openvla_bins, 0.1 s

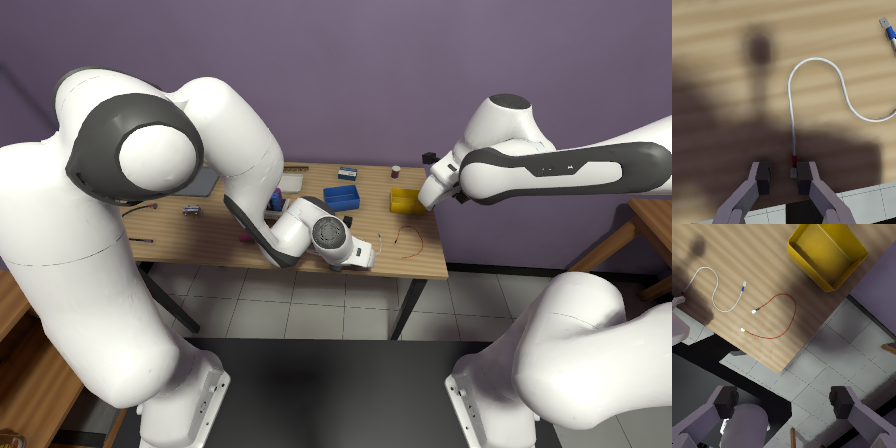R 285 -67 724, -11 56 82, 84 -39 37, 80. L 18 99 830, 12 29 95, 96 21 -18, 22. Camera 711, 0 -65 -76

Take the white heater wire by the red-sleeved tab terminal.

128 128 128 128 128 128 255 130 128 128 127 128 128 70
